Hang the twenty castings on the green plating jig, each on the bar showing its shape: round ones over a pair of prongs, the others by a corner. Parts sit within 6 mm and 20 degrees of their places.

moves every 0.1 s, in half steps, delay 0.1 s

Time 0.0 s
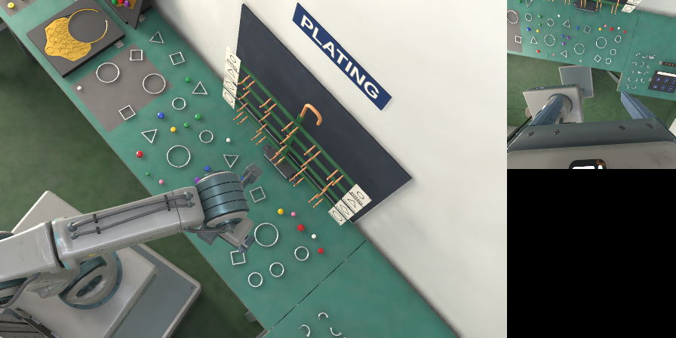C572 R505750298500600500583500444110e421701273

hold
B496500504
B485500516
B470499532
R496498496 B456498548
B445497558
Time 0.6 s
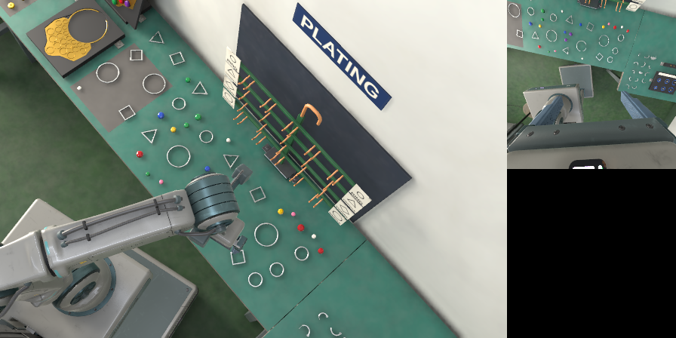C572 R497750295500600500587500451110e416701264

B439497563
R500500500 B438496563
R500500500 B442497560
B449497553
B460498540
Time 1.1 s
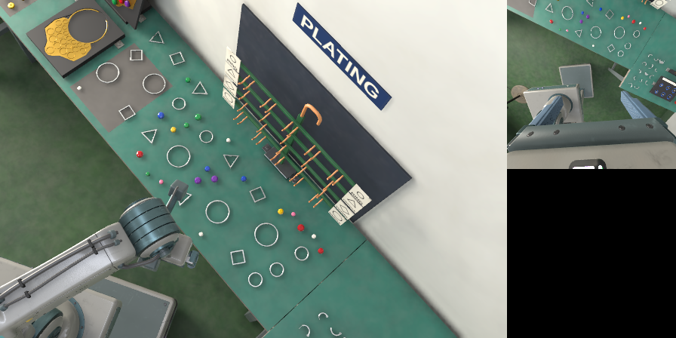C572 R476750284500600500596500471110e404701236

B474499527
B489499511
R503502503 B504500509
B517500521
R501500504 B529501540
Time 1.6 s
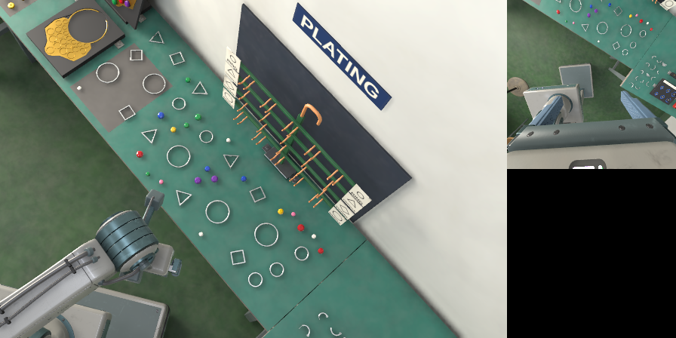C572 R472750284500600500598500478110e403701232

R500500506 B538502557
B545502568
B550503573
R499500501 B552503576
B551504575
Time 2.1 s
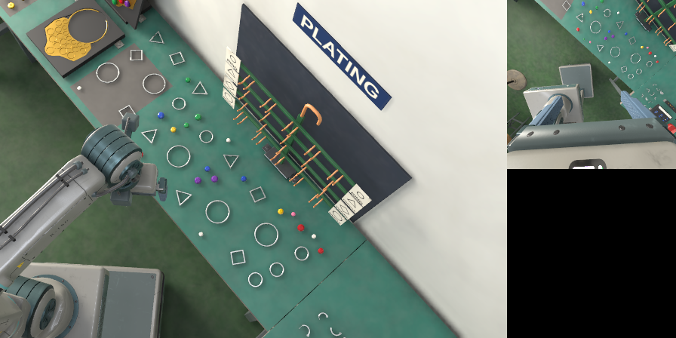C572 R460750323500600500600500501110e405701255

B547503569
B540503559
B531502545
B521501530
B510501512
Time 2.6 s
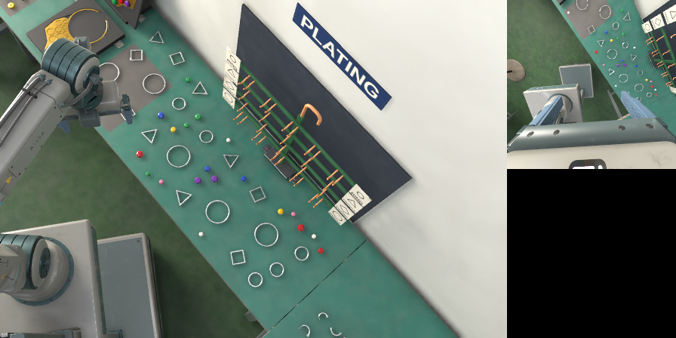C572 R443750352500600500598500520110e403701275

R504500496
hold
hold
R499500501
hold
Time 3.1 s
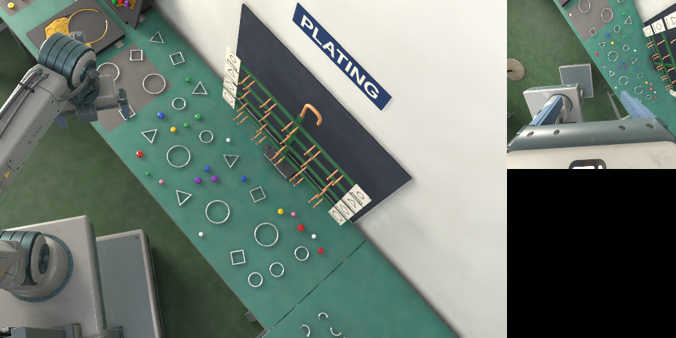C572 R444750352500600500598500521110e403701275

hold
R507522513500500500460
R513546527500500500460
R519568541500500500460
R523580548500500500483
